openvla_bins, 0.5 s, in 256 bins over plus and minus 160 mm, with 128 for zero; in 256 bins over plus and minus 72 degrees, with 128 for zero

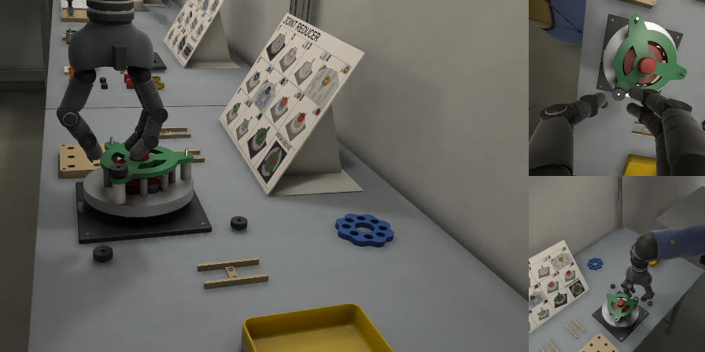R -216 -45 811, -8 91 42, 89 -13 45, 35, tips 0 -30 177, 15 28 178, -15 28 178. Base. Camera 450, 8 -91 -41

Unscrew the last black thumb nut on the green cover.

128 132 130 128 128 128 60 128 128 128 128 128 128 128 128 128 128 128 128
